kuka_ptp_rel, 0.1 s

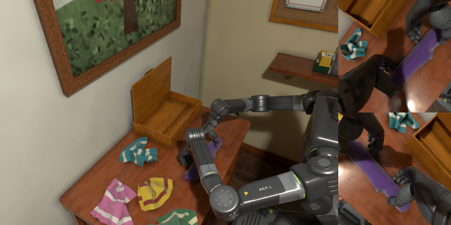R joints 63 17 -61 91 53 -93 52, 476 -8 50, -41 4 -91, 90 20 -40, 57, tips 15 11 125, 21 82 126, 4 83 125, -13 83 122, -28 84 110. L joints 71 37 -70 91 71 -82 30, 493 142 49, -42 5 -91, -83 38 40, 57, tips 15 -11 124, 21 -82 125, 4 -83 125, -12 -83 122, -28 -85 109. Torso joints 262. Camera 237 894 982, 37 -69 -62, -88 -47 0

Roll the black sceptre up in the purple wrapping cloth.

R: PTP_REL {A1 -0.51, A2 1.08, A3 -1.38, A4 3.76, A5 -3.87, A6 0.91, A7 2.13}
R: GRIP(56.6)
L: PTP_REL {A1 -1.12, A2 1.75, A3 0.15, A4 3.51, A5 -3.10, A6 2.44, A7 1.72}
L: GRIP(57.1)
